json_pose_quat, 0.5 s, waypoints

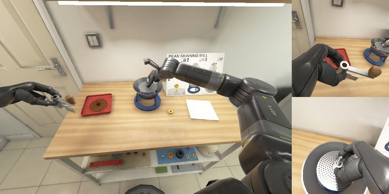R 593 -232 154, 19 38 -90, 90 -43 1, 17, tips 15 32 124, 23 65 125, 6 63 125, -10 43 56, -22 42 51. L 474 193 262, -7 -70 -71, -100 9 0, 17, tips 15 -32 123, 23 -64 125, 6 -63 124, -11 -43 56, -22 -42 51. Base. Head -20 41. Camera 85 -28 550, 69 -26 -68, -34 -94 1
{"right": {"position": [0.593, -0.232, 0.154], "rotation": [0.115, -0.826, -0.519, -0.188], "gripper": 0.017, "thumb": [0.015, 0.032, 0.124], "index": [0.023, 0.065, 0.125], "middle": [0.006, 0.063, 0.125], "ring": [-0.010, 0.043, 0.056], "little": [-0.022, 0.042, 0.051]}, "left": {"position": [0.474, 0.193, 0.262], "rotation": [0.283, 0.623, -0.683, 0.256], "gripper": 0.017, "thumb": [0.015, -0.032, 0.123], "index": [0.023, -0.064, 0.125], "middle": [0.006, -0.063, 0.124], "ring": [-0.011, -0.043, 0.056], "little": [-0.022, -0.042, 0.051]}, "base": [0.000, 0.000, 0.000], "head": [-0.346, 0.719]}

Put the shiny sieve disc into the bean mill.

{"right": {"position": [0.593, -0.232, 0.120], "gripper": 0.003, "thumb": [0.017, 0.049, 0.118], "index": [0.022, 0.054, 0.122], "middle": [0.006, 0.054, 0.122], "ring": [-0.011, 0.043, 0.056], "little": [-0.021, 0.040, 0.052]}, "left": {"position": [0.473, 0.193, 0.262], "rotation": [0.282, 0.623, -0.683, 0.257], "gripper": 0.003, "thumb": [0.018, -0.052, 0.116], "index": [0.021, -0.050, 0.120], "middle": [0.006, -0.056, 0.122], "ring": [-0.010, -0.042, 0.057], "little": [-0.021, -0.041, 0.052]}, "base": [-0.001, 0.000, 0.000]}
